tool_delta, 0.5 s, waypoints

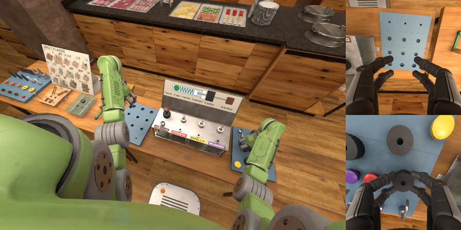R 446 782 274, 0 100 0, -100 0 3, 29, tips 19 -23 146, 18 23 146, -18 22 146, -18 -22 146. L -269 606 482, 0 100 0, -95 0 32, 44, tips 18 30 146, 18 -30 147, -18 -30 147, -18 30 147. Base. Camera 836, 0 84 55, 100 0 0

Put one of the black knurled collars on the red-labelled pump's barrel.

R486549427500500423485t500514495i500480493m500481493r500520493 L500500500500500500500t500500500i500500500m500500500r500500500 B500500500
